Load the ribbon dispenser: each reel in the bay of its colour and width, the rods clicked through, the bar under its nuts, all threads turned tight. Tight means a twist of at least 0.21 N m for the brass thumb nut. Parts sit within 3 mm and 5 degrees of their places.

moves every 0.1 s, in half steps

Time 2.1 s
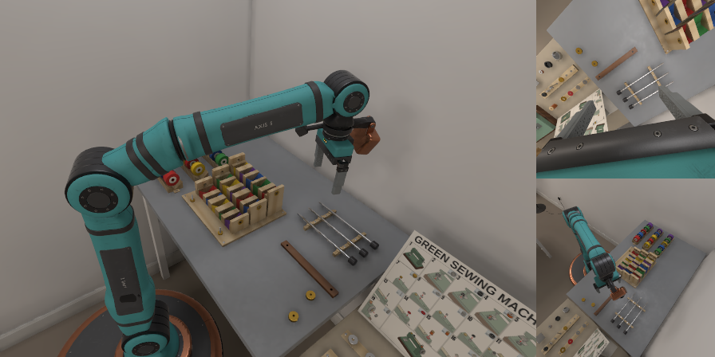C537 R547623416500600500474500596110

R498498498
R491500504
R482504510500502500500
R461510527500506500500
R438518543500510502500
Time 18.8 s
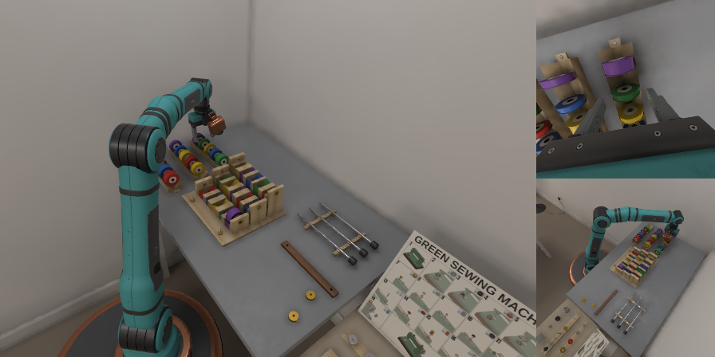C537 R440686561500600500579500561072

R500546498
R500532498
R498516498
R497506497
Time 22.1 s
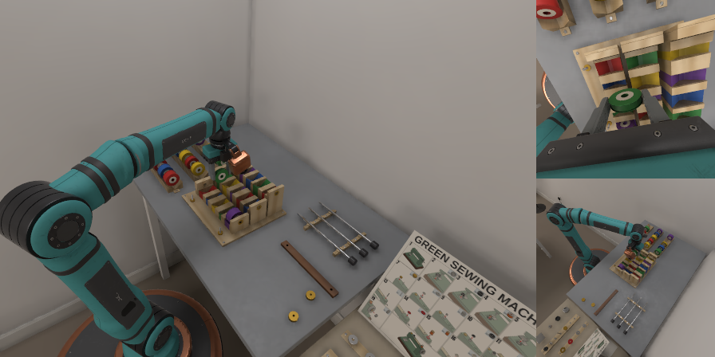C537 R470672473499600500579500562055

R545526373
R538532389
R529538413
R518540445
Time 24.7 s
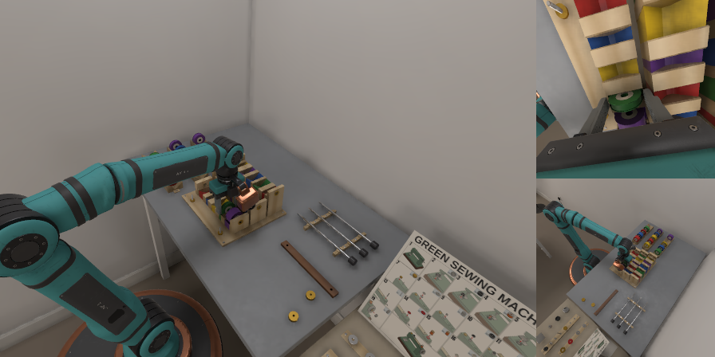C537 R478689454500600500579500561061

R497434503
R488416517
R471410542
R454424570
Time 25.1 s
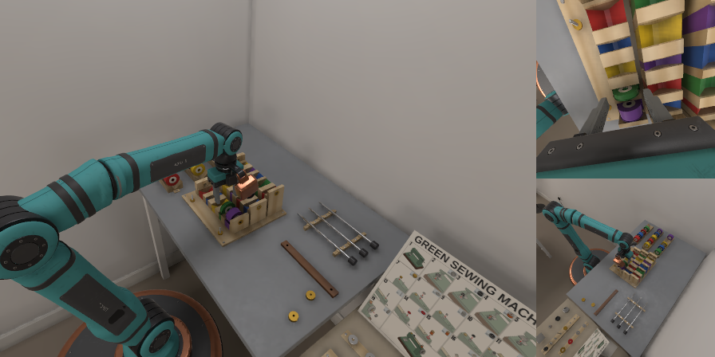C537 R476677456500600500579500561061

R441448591
R434474605
R429492611
R425506613500500500511
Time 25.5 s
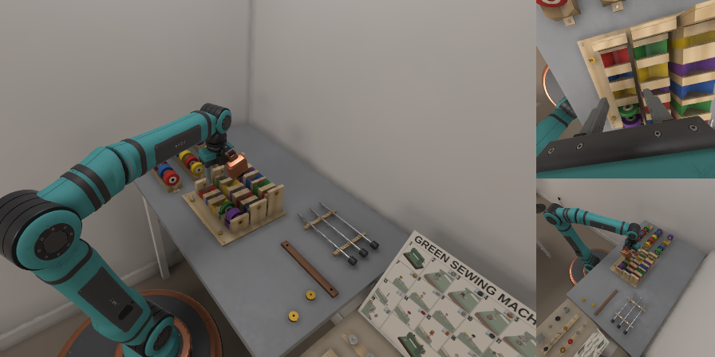C537 R466671472501600499579500561061

R425514613
R425520613
R427524613502500502500
R429524611
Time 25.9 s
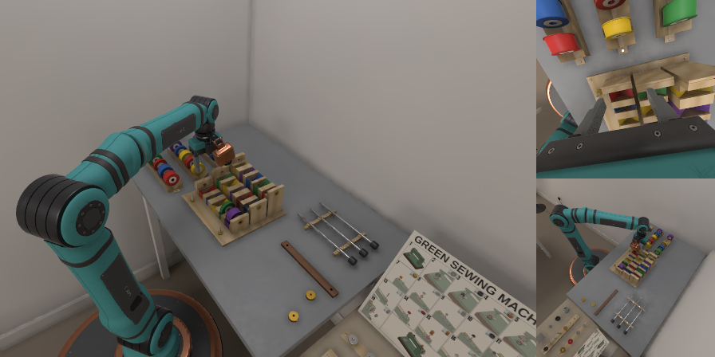C537 R454674492501600499579500561072

R430526606
R436526597
R447526582
R460522558
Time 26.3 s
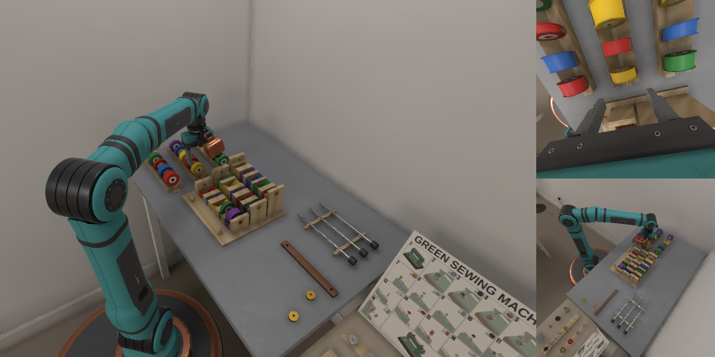C537 R444678508501600499579500561072

R477518534
R489514513
hold
R498502498
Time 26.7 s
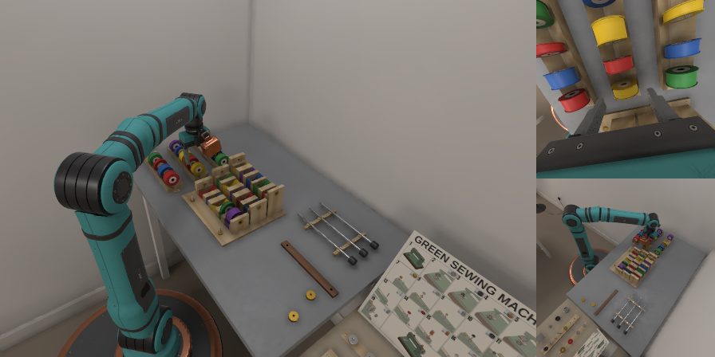C537 R441681513501600500579500561072

hold
hold
R498510498
R500524498
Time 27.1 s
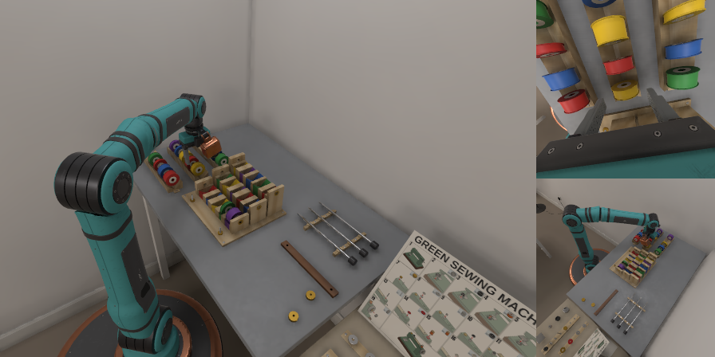C537 R441682513500600500579500561072

R500542498
R499552496500498500500
R497548497
R497536497
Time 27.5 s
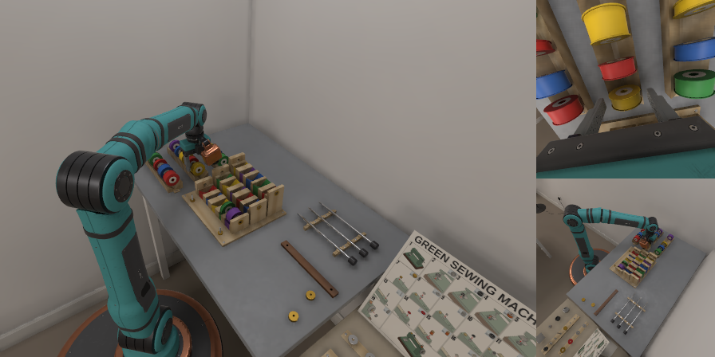C537 R441690513500600500578500562072

hold
hold
hold
R500498498500500500476
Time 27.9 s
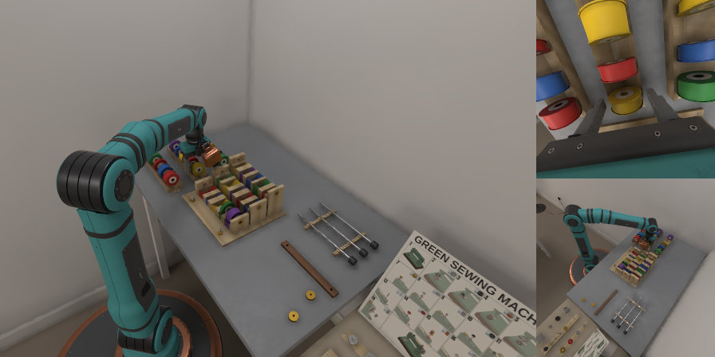C537 R441692513500600500578500562072

hold
hold
hold
R500496498
R500486498
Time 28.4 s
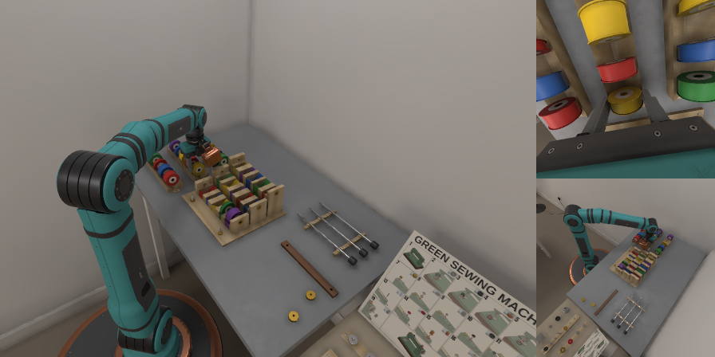C537 R441692513500600500578500562055

R500470498502500500490
R499442496
R504416489
R517402465
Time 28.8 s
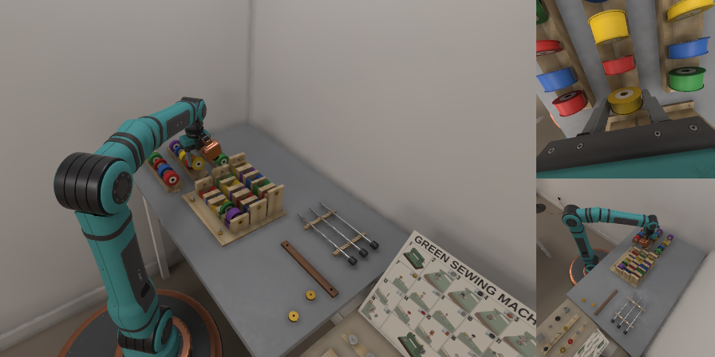C537 R441682512500600500578499562055

R533404439
R549424411
R560452394
R566476384
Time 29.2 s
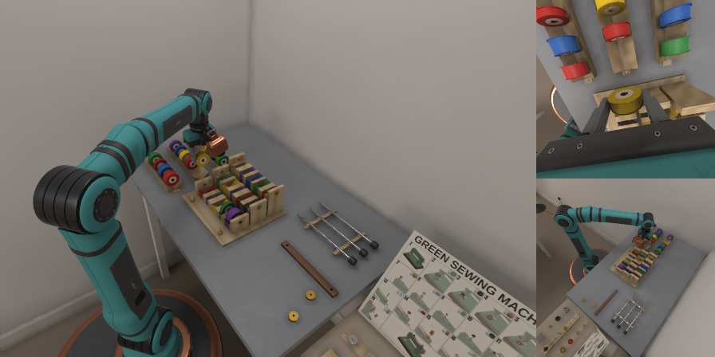C537 R450671498500600501578500562055

R567494380
R569504380498502498500
R569512380
R567520382
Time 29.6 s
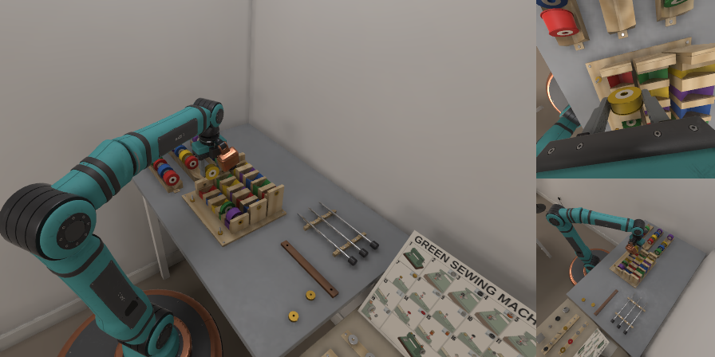C537 R461671478500600500579500561055

R564528387
R551540408
R536548434
R519544465
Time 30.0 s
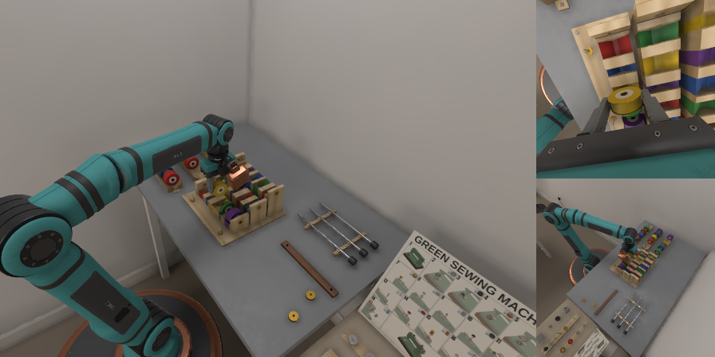C537 R469677464500600500579500561055

R509532484
R501516496
hold
R498502498
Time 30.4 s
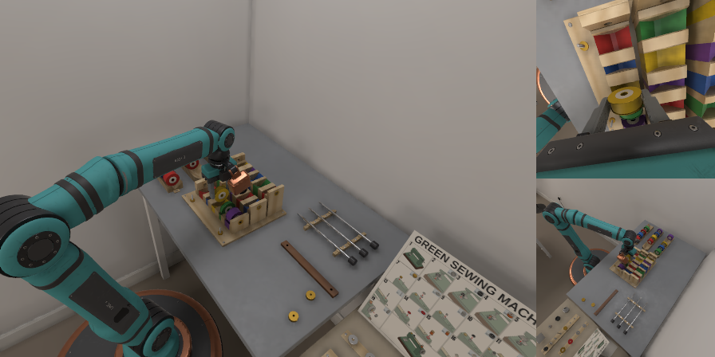C537 R470681463500600500579500561055

hold
hold
hold
R498504500
R498514500
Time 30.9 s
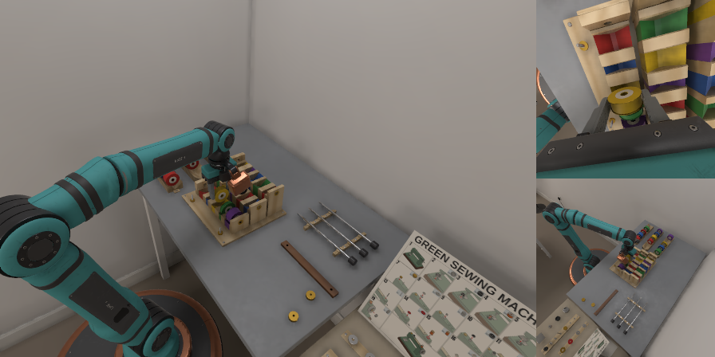C537 R471682463500600500579500561055

R498526500
R498534498
R498534498
R498528498
